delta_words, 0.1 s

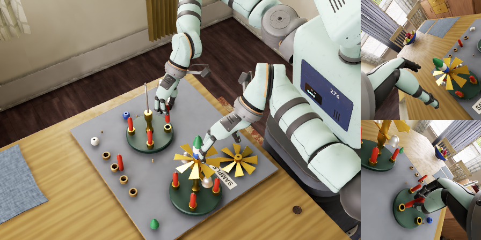R -42 921 821, 0 100 0, -69 0 -72, 7, tips 12 28 104, 20 46 105, 6 48 105. L 90 776 572, 0 100 0, 87 0 49, 81, tips 13 10 103, 18 -89 104, 3 -90 105. Camera 1049, 0 76 65, 100 0 0

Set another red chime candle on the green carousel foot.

R down 16 away 1 ccw 3 close 7t501509497i499495498m499496498 L right 0
